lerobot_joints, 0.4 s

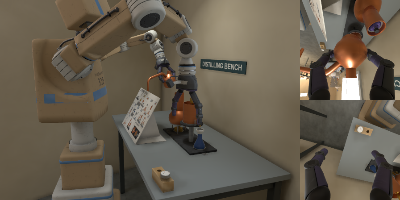R joints 129 32 -124 101 -72 28 40, 406 -281 300, 0 -1 -100, -41 91 -1, 117, tips 0 -67 146, 0 66 147. L joints 117 54 -100 84 -73 30 -26, 479 315 357, 23 -47 -85, 90 44 0, 73, tips 0 47 146, 0 -43 147. Torso joints 498. Base. Camera 166 -1046 525, 14 97 -21, 99 -15 -1
{"right_j1.pos": 129.3, "right_j2.pos": 31.6, "right_j3.pos": -124.2, "right_j4.pos": 101.2, "right_j5.pos": -71.9, "right_j6.pos": 28.4, "right_j7.pos": 40.4, "right_grip.pos": 93, "right_thumb_x.pos": 0.0, "right_thumb_y.pos": -66.9, "right_thumb_z.pos": 146.2, "right_index_x.pos": 0.0, "right_index_y.pos": 66.5, "right_index_z.pos": 147.1, "left_j1.pos": 116.8, "left_j2.pos": 53.9, "left_j3.pos": -100.1, "left_j4.pos": 83.7, "left_j5.pos": -73.3, "left_j6.pos": 30.1, "left_j7.pos": -25.5, "left_grip.pos": 58, "left_thumb_x.pos": 0.0, "left_thumb_y.pos": 46.5, "left_thumb_z.pos": 146.0, "left_index_x.pos": 0.0, "left_index_y.pos": -43.3, "left_index_z.pos": 146.8, "t1.pos": 498.2, "forward.pos": 0.0, "left.pos": 0.0, "turn_left.pos": 0.0}

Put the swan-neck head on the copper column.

{"right_j1.pos": 129.3, "right_j2.pos": 31.6, "right_j3.pos": -124.2, "right_j4.pos": 101.2, "right_j5.pos": -71.8, "right_j6.pos": 28.4, "right_j7.pos": 40.3, "right_grip.pos": 93, "right_thumb_x.pos": 0.0, "right_thumb_y.pos": -67.3, "right_thumb_z.pos": 146.0, "right_index_x.pos": 0.0, "right_index_y.pos": 66.2, "right_index_z.pos": 147.2, "left_j1.pos": 119.5, "left_j2.pos": 54.5, "left_j3.pos": -101.1, "left_j4.pos": 86.4, "left_j5.pos": -71.0, "left_j6.pos": 23.5, "left_j7.pos": -9.5, "left_grip.pos": 47, "left_thumb_x.pos": 0.0, "left_thumb_y.pos": 20.6, "left_thumb_z.pos": 142.3, "left_index_x.pos": 0.0, "left_index_y.pos": -6.4, "left_index_z.pos": 137.9, "t1.pos": 498.5, "forward.pos": -0.1, "left.pos": 0.1, "turn_left.pos": 0.0}
